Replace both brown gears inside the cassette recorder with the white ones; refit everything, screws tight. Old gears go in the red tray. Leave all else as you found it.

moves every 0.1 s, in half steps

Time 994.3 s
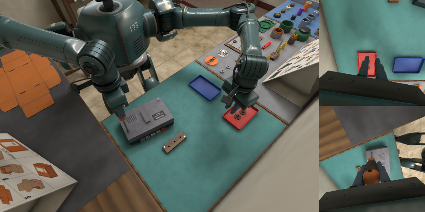C555 R462615324499600498448501586031e390549345 L559642340500600500453499588018e573593413

R501488502500464500500
R499494503500432500500
R498500501500404500500
R498500501499392498500
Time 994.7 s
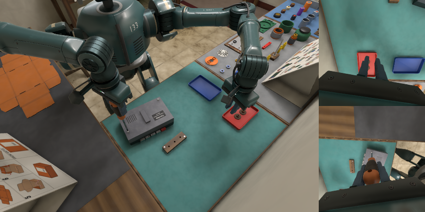C555 R462614324499600498412500548031e389552342 L559642340500600500453500588018e573593413

R498500501499384498500
R498500501500384500500
R497500499500384500500
R497500499500384500500e490528480
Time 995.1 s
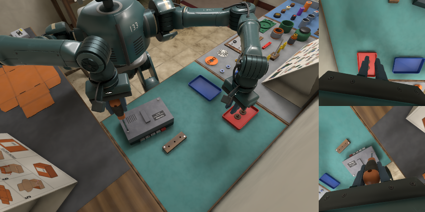C555 R461614324501600498405500468031e386560336 L559642340500600500453500588018e573593413

R497500499499384498500
R497498499499382498500
R499500498500382500500e497526482
R499500498500384500500
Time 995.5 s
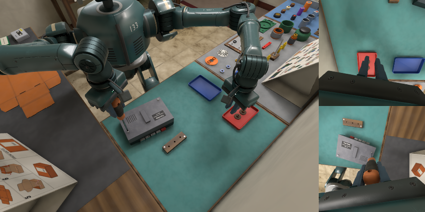C555 R461614324502600499461499408031e385565332 L559642340500600500453500588018e573593413

R501500497500382500500
R501500497500382500500
R501500497500384500500e504522488
R501500497499384498500
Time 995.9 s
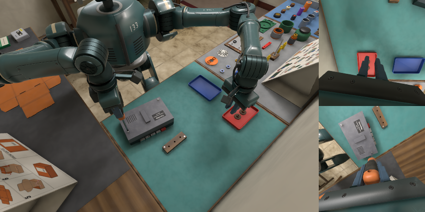C555 R461614324502600500542499409031e385571329 L559642340500600500453499588018e573593413

R502498499499382498500
R502500499500384500500
R502500499500384500500e511518489
R502500499500382500500
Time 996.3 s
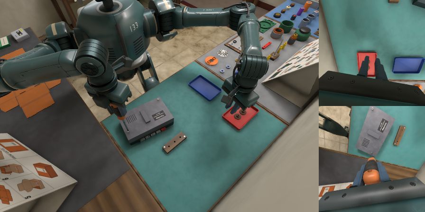C555 R462614324501600501595499470031e387576326 L559642340500600500453500588018e573593413

R502498499500382500500
R504500500500384500500e509506496
R503500501500394500500e505492502
R501500504500412500500
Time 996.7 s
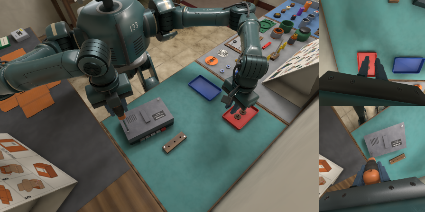C555 R462614324500600501589500547031e389577325 L559642340500600500453500588018e573593413

R501500502500448500500
R502500499500480500500
hold
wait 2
R497502499
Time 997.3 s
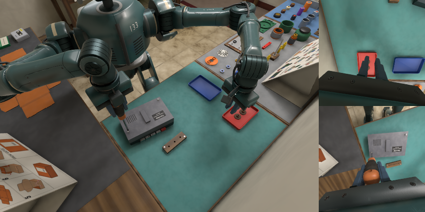C555 R462614324499600501580500560031e389578325 L559642340500600500453499588018e573593413

R497508499
R500514500500506500500
R500512500498534501500
R500504500500568500500e494486507
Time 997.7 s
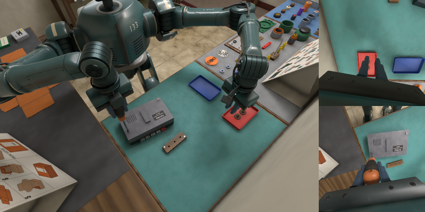C555 R462616324499600501585500553031e389579325 L559642340500600500453500588018e573593413

R497504499500596500500
R497504499500610500500
R498504501501616502500e491480510
R498504501501618502500
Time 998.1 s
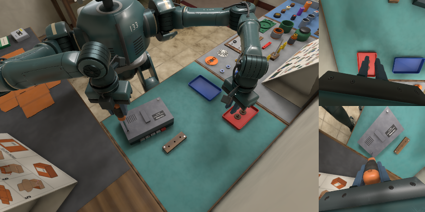C555 R462616324500600501598500481031e387575327 L559642340500600500453499588018e573593413

R498504501501618502500
R496504501500620500500e491476514
R497504503500618500500
R499504503503618501500
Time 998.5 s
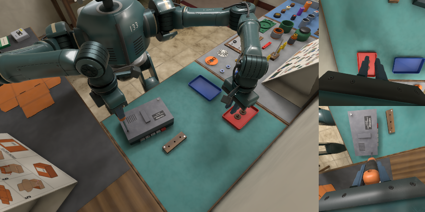C555 R461616324502600500552499415031e385570329 L559642340500600500453499588018e573593413

R501504502503618501500e498474516
R501504502503620501500
R501504504500618500500
R501504504500618500500e501470519
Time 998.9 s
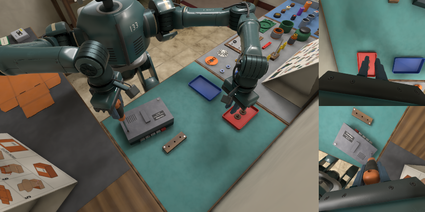C555 R461616324502600499472500404031e385565333 L559642340500600500453500588018e573593413

R501504504500618500500
R503504503502620499500
R503504501502618499500e509470524
R504504500502620499500
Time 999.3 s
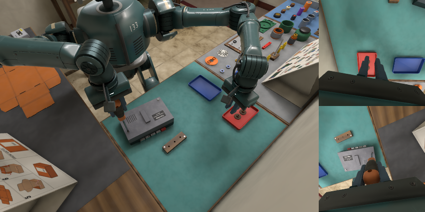C555 R461616324501600498409500458031e386558337 L559642340500600500453500588018e573593413

R504504500500618500500
R504504500500616500500
R504504500500618500500e516466530
R504504499500618500500
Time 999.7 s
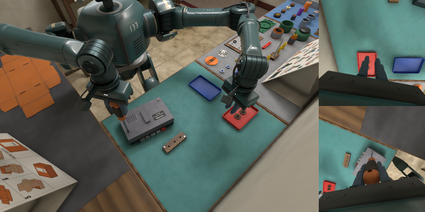C555 R462616324500600497408501538031e389552343 L559642340500600500453500588018e573593413

R504504499500606500500e509484514
R501504497500588500500
R501504497499554498500
R501504497499522498500
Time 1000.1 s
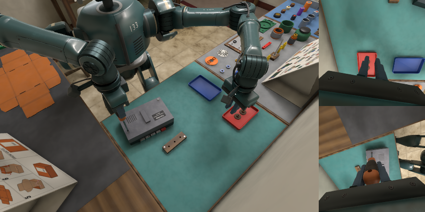C555 R462616324499600498446501584031e391549346 L559642340500600500453500588018e573593413

R502504499
R502504499500502500500
hold
R500502500
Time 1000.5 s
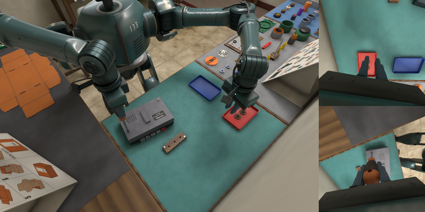C555 R462616324499600498449501586031e391548346 L559642340500600500453500588018e573593413

R500496500
R500488500500494500500
R499488503500464500500
R499494503500432500500
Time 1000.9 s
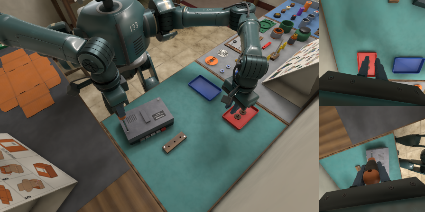C555 R462614324499600498441501580031e390549346 L559642340500600500453499588018e573593413

R498500501500406500500
R498500501500392500500
R496500501500384500500
R496500500500384500500
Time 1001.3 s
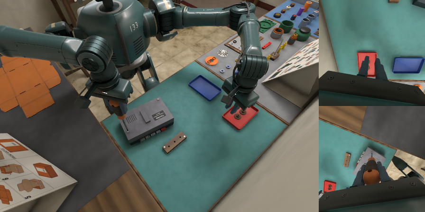C555 R461614325500600497402500519031e387555340 L559642340500600500453500588018e573593413

R497500499500384500500e490528478
R499500498500382500500
R499500498499384498500
R499500498499384498500e493528481
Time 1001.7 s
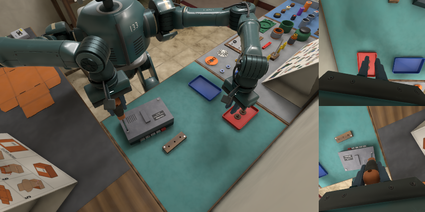C555 R461614324501600498420499440031e385562335 L559642340500600500453499588018e573593413

R499500498500384500500
R499498498500384500500
R499500498500382500500
R499500498500382500500e501524485
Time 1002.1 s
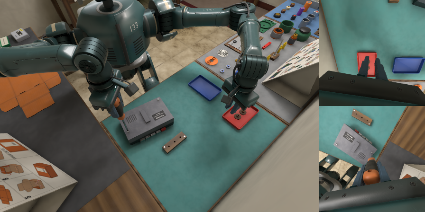C555 R461614324502600499491499400031e385568331 L559642340500600500453499588018e573593413

R501500497500384500500
R501500497500384500500
R501500497500384500500e506524487
R502500499500382500500
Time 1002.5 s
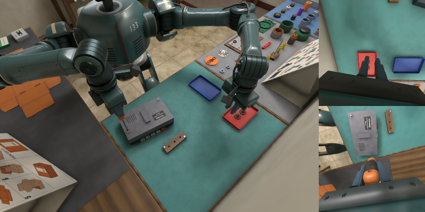C555 R461614324502600500568499427031e386573328 L559642340500600500453500588018e573593413

R504500500500382500500
R504500500500384500500e509520490
R502500499500384500500
R503498501500384500500
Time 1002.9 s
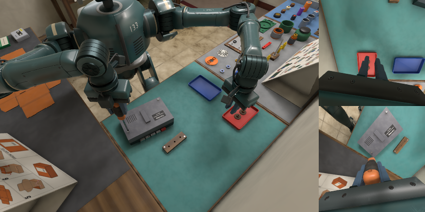C555 R462614324500600501600500502031e388577326 L559642340500600500453499588018e573593413

R503500501500396500500e507508495
R503500501500412500500e501490504
R501500502500446500500
R501500502500478500500
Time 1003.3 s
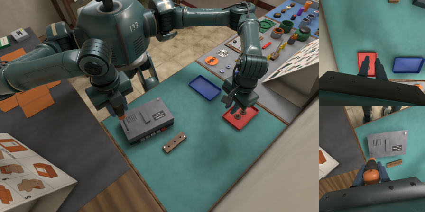C555 R462614324499600501581500559031e389577325 L559642340500600500453500588018e573593413

hold
hold
R499498498
R499500498
R499508498
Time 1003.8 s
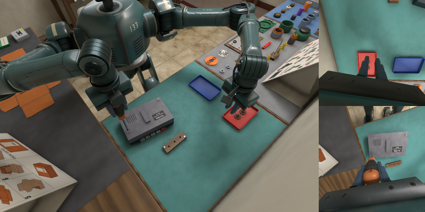C555 R462614324499600501580500560031e389577325 L559642340500600500453499588018e573593413

R500514500500506500500
R498512501500534500500
R498504501500568500500e494486507
R497504499500596500500
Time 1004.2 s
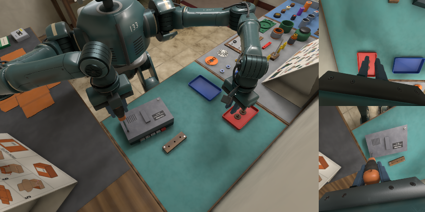C555 R462616324500600501592500540031e388577326 L559642340500600500453500588018e573593413

R497504499501610502500
R498504501501616502500e494478511
R498504501501618502500
R498504501500616500500
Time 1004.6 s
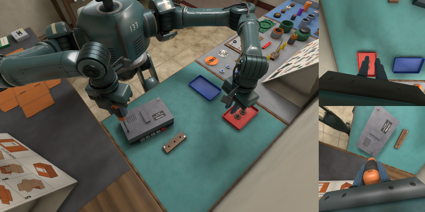C555 R462616324501600501592500461031e386573328 L559642340500600500453500588018e573593413

R498504501500618500500e492476514
R499504503500618500500
R499504503500618500500
R499504503502618499500e498472518
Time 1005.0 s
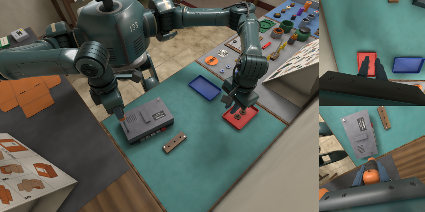C555 R461616324502600500533499406031e385568331 L559642340500600500453500588018e573593413

R501504502502618499500
R501504504501618502500
R503504503501616502500
R503504503500618500500e504468522
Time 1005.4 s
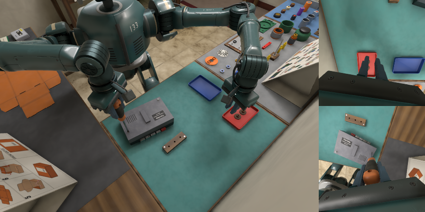C555 R461616324501600499452499413031e385562335 L559642340500600500453499588018e573593413

R503504503500618500500
R503504503500618500500
R503504501500616500500e510468526
R503504501502616499500
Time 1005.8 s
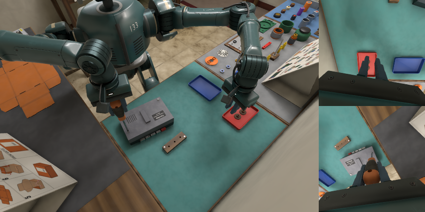C555 R461616324501600497402500478031e387555340 L559642340500600500453500588018e573593413

R504504500500616500500
R504504500500618500500
R504504499500614500500e514480520
R503504497500606500500e507492508
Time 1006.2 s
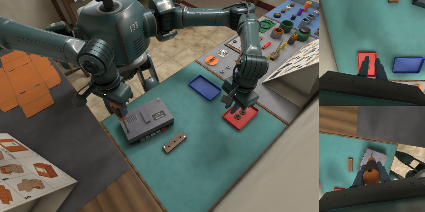C555 R462616324499600497418501557031e390550345 L559642340500600500453500588018e573593413

R501504497500588500500e503502497
R501504497500552500500
R501504497499520498500
hold
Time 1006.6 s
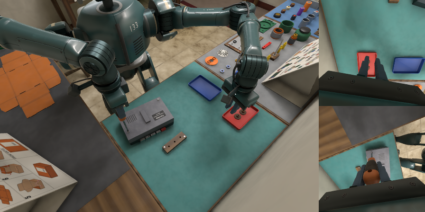C555 R462616324499600498448501586031e390550345 L559642340500600500453500588018e573593413

hold
R500496500
R501488502500494500500
R501488502500464500500
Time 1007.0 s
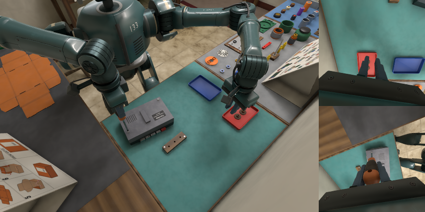C555 R462614324499600498446501584031e390549345 L559642340500600500453499588018e573593413

R499494503500430500500
R498500501500404500500
R498500501500392500500
R498500501500386500500
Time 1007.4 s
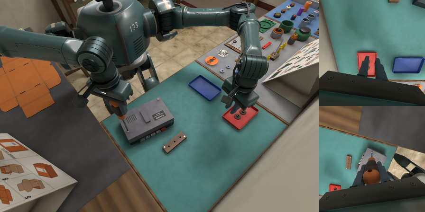C555 R462614324500600498404500530031e388554340 L559642340500600500453499588018e573593413

R498500501499382498500e487528477
R497500499499384498500
R497500499498384501500
R497500499498384501500
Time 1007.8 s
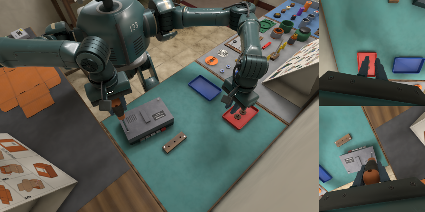C555 R461614324501600497414499449031e386561335 L559642340500600500453500588018e573593413

R497500499500382500500e494528483
R499500498502384499500
R499500498500384500500
R501500497500384500500
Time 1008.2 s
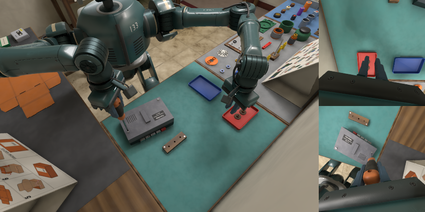C555 R461614324502600499481499402031e385567331 L559642340500600500453499588018e573593413

R501500497499384498500e501524485
R501498497500384500500
R501498497500382500500
R502500499500384500500e506522489
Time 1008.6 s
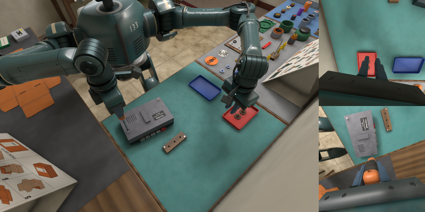C555 R461614324502600500560499420031e386572328 L559642340500600500453500588018e573593413

R502500499500382500500
R502500499499382498500
R502500499500382500500
R502500499500384500500e510516492
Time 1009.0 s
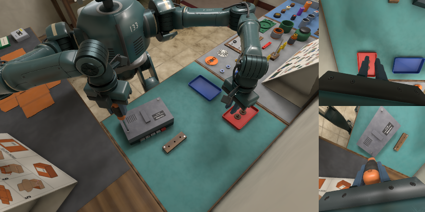C555 R462614324501600501600499491031e387577326 L559642340500600500453499588018e573593413

R504500500500384500500
R503500501500396500500e506498500
R503500501500412500500e503492503
R501498502499446498500
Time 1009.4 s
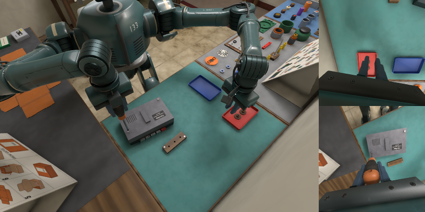C555 R462614324500600501583500556031e389578325 L559642340500600500453500588018e573593413

hold
R500500500500496500500
hold
hold
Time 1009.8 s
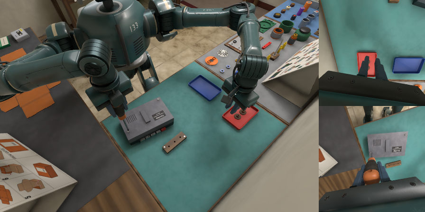C555 R462614324500600501580499560031e389578325 L559642340500600500453499588018e573593413

R498500501498500501500
R497500499
R497506499
R500514500500506500500
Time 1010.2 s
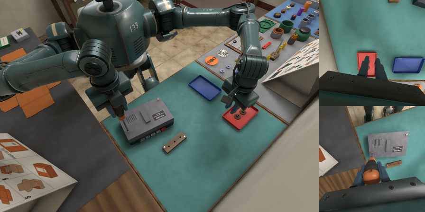C555 R462615324500600500580500560031e388578325 L559642340500600500453500588018e573593413

R500512500501534502500
R500506500500568500500
R497504499500596500500e490482508
R497504499500610500500
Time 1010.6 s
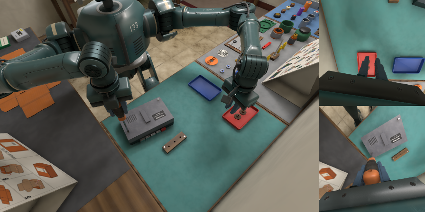C555 R462616324500600501599500512031e388577326 L559642340500600500453500588018e573593413

R498504501500616500500
R498504501500616500500e492478512
R498504501502616499500
R498504501502618499500
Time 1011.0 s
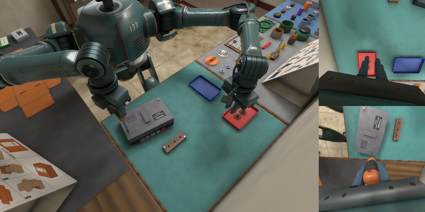C555 R461616324501600500576499435031e386572328 L559642340500600500453500588018e573593413

R499504503500618500500e495474515
R500504504500616500500
R501504504500616500500
R501504502502620499500e500472517
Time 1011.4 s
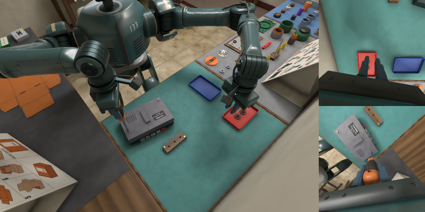C555 R461616324502600499503499400031e385567331 L559642340500600500453500588018e573593413

R501504502502618499500
R501504504500618500500
R503504503500616500500e506470521
R503504503500618500500
